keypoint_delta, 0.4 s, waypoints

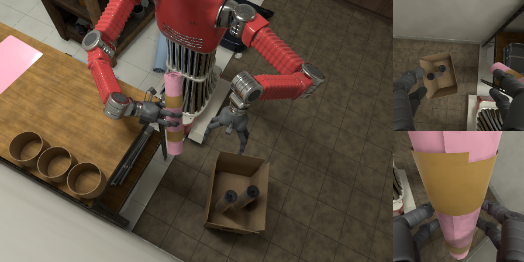R -25 980 494, 81 56 16, 50 -53 -69, 57, tips 19 -38 146, 18 35 146, -18 36 146, -18 -39 146. L 157 894 358, -14 93 -33, -91 0 41, 112, tips 19 64 146, 18 -64 147, -18 -63 147, -18 63 147. Camera 1851, 6 91 40, 100 -7 0

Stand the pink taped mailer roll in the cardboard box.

R549550474534449506498494501t500535488i500451478m500450477r500550480 L478446567499501521485503494t499499500i500500500m500500500r500500500
